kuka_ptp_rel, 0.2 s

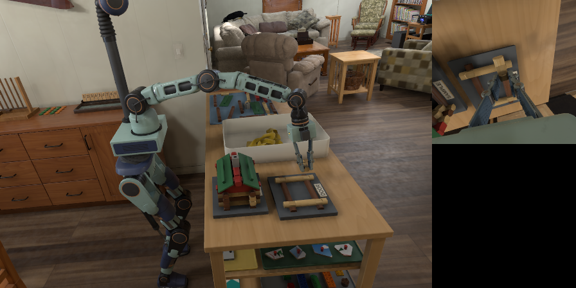R joints 16 70 -16 36 10 64 64, 718 -289 99, 13 -16 -98, 99 5 12, 23. Torso joints 388. Base. Camera 381 -1233 764, -2 87 -49, 100 -3 -9

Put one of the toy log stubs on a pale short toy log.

PTP_REL {A1 1.18, A2 3.17, A3 -0.29, A4 -4.81, A5 0.19, A6 1.52, A7 1.68}
GRIP(0.0)
